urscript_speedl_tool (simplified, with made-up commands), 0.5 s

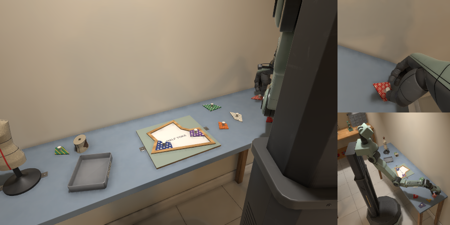R 486 501 1049, 0 100 0, 1 0 100, 23, tips 19 35 148, 30 77 149, 8 77 150, -13 48 79. Base. Camera 552, -2 51 86, 100 5 0

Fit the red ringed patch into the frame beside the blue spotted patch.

speedl(in_tool([0.001, -0.003, 0.018, 0.00, 0.00, 0.00]), a=5)
rq_move(206)
set_thumb([0.000, 0.002, 0.000])
set_index([0.000, 0.000, 0.000])
set_middle([0.000, -0.002, 0.000])
set_ring([0.000, 0.000, 0.000])
set_base([0.000, 0.000, 0.000])
